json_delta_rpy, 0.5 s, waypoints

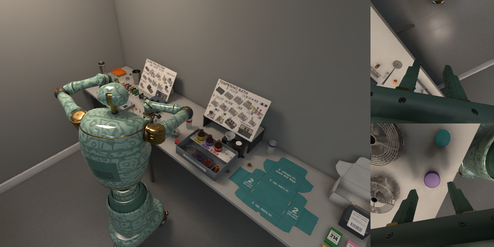R 412 -60 863, -1 1 -100, -100 -4 1, 55. L 399 249 1034, 0 1 -100, -26 97 1, 41. Base. Camera -765 -623 2008, 73 18 -65, 24 -97 0

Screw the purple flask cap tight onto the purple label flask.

{"right": {"position": {"x": 0.5, "y": -2.3, "z": -47.3}, "rotation": {"roll": -0.5, "pitch": 0.0, "yaw": 0.0}}, "left": {"position": {"x": 0.1, "y": 0.0, "z": -0.1}}, "base": {"forward": -0.1, "left": 0.0, "turn_left": 0.0}}
